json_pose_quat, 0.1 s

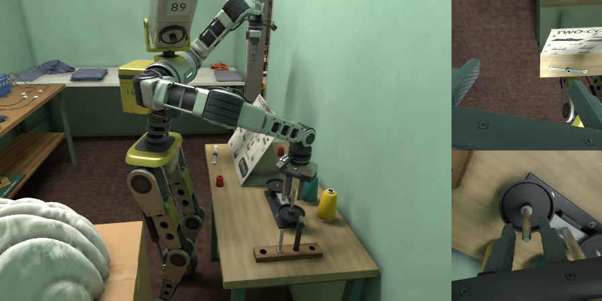R 513 -224 121, 0 0 -100, -89 46 0, 30. L 313 463 436, 0 0 -100, 0 -100 0, 110. Base. Camera 412 -1095 689, -13 89 -44, 99 16 2
{"right": {"position": [0.513, -0.224, 0.121], "rotation": [0.001, -0.519, 0.855, 0.000], "gripper": 0.030}, "left": {"position": [0.313, 0.463, 0.436], "rotation": [0.000, -1.000, 0.000, 0.000], "gripper": 0.110}, "base": [0.000, 0.000, 0.000]}

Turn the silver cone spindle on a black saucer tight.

{"right": {"rotation": [0.001, -0.692, 0.722, 0.001]}}
